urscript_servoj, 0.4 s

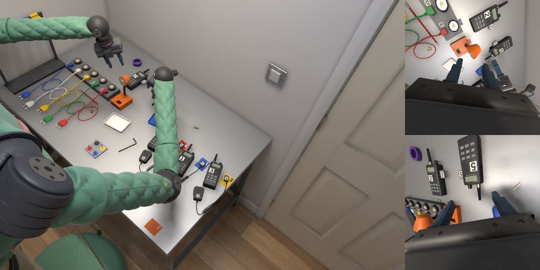R joints 37 3 -52 79 -140 75 37, 786 218 105, 15 42 -90, 25 -89 -37, 85. L joints 31 60 -41 116 -120 83 -82, 680 371 245, 19 -9 -98, 80 -56 21, 45. Torso joints 890. Base. Camera 84 -633 1256, 47 36 -80, 69 -72 9
servoj([0.6483, 0.0587, -0.9064, 1.3762, -2.4518, 1.3037, 0.6501]) # right
rq_move(58) # right
servoj([0.5323, 1.0501, -0.7140, 2.0299, -2.0915, 1.4553, -1.4331]) # left
rq_move(152) # left
set_torso([0.890])
set_base([0.000, 0.000, 0.0000])

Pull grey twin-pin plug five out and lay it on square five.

servoj([0.7335, -0.0100, -0.9589, 1.2182, -2.5735, 1.3058, 0.6879]) # right
servoj([0.6044, 0.9420, -0.6681, 1.8089, -1.9904, 1.4777, -1.3419]) # left
